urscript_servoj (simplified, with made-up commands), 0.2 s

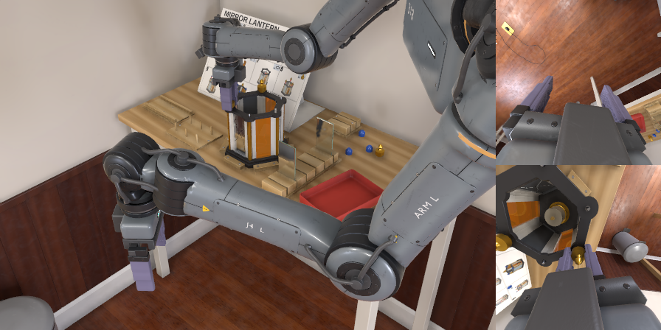R joints 29 15 40 53 59 -81 100, 418 -613 174, 0 0 -100, 35 94 0, 26. L joints 16 -6 -22 85 2 -103 20, 496 63 247, 0 0 -100, 0 -100 0, 94. Torso joints 656. Base. Camera 282 712 917, 6 -81 -58, -100 -5 -3
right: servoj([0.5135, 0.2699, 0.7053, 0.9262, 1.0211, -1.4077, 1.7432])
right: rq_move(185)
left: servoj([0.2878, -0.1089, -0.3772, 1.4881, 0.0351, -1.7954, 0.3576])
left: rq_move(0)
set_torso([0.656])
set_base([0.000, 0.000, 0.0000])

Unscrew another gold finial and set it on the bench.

right: servoj([0.4488, 0.2772, 0.6697, 0.9880, 0.8570, -1.4732, 1.4987])
right: rq_move(255)
left: servoj([0.2875, -0.1096, -0.3781, 1.4878, 0.0354, -1.7950, 0.3584])
